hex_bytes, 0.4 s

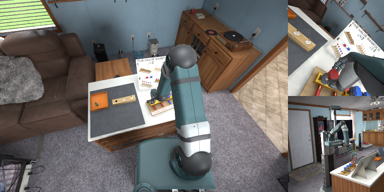R 78 813 518, 0 100 0, -16 0 99, 31, tips 16 24 124, 24 69 125, 6 70 126. Base. Head 0 56. Camera 1744, 0 83 56, 100 0 0

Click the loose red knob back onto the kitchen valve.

80C8168658067DE7DBD61800800800800800800800800800800800800800800
